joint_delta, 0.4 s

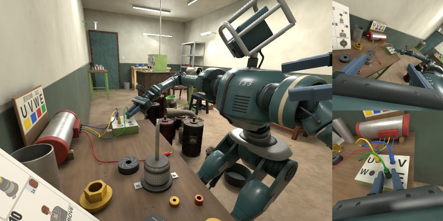R joints 87 90 -99 124 -126 23 33, 492 -316 68, 80 34 -49, 39 -92 0, 22. L joints 10 61 57 127 -54 87 13, 291 304 322, 55 -79 -27, -72 -62 33, 110. Torso joints 253. Base. Camera 630 485 348, -38 -87 -31, -92 39 3

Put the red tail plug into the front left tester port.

R564483579539694750439513
